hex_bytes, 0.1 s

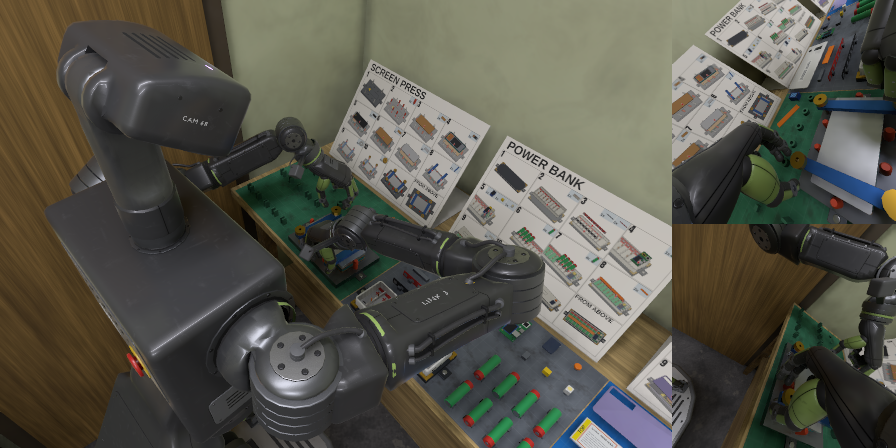R -21 795 653, 0 100 0, -55 0 83, 33, tips 15 23 124, 24 70 125, 6 70 125, -10 40 66, -22 39 59. L 9 795 847, 0 100 0, -100 0 2, 33, tips 16 -22 125, 24 -70 125, 6 -70 125, -10 -40 66, -22 -39 59. Base. Camera 862, 1 72 70, 100 -1 0

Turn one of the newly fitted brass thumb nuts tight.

7107F88008048007F2AB38008008008008008008008008008008008008008008008F08088007FC8067F1AD57F08007FF800800800800800800800800800800800800803804802
